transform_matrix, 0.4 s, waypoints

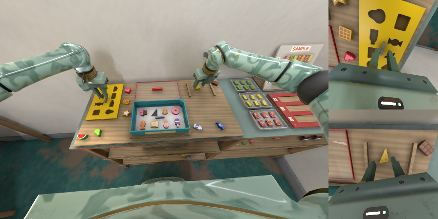R 603 -233 55, 24 6 -97, 24 -97 0, 43. L 555 282 65, 0 0 -100, 0 100 0, 22. Base. Camera 159 -5 488, 56 -4 -83, -7 -100 0
right matrix: 0.939 0.242 0.244 0.603 0.235 -0.970 0.058 -0.233 0.251 0.003 -0.968 0.055; gripper: 0.043
left matrix: -1.000 0.002 -0.003 0.555 0.002 1.000 0.003 0.282 0.003 0.003 -1.000 0.065; gripper: 0.022
base: 0.000 0.000 0.000

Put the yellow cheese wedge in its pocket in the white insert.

right matrix: 0.939 0.242 0.244 0.603 0.235 -0.970 0.058 -0.233 0.250 0.003 -0.968 0.038
left matrix: -1.000 0.002 -0.005 0.556 0.002 1.000 0.003 0.282 0.005 0.003 -1.000 0.065
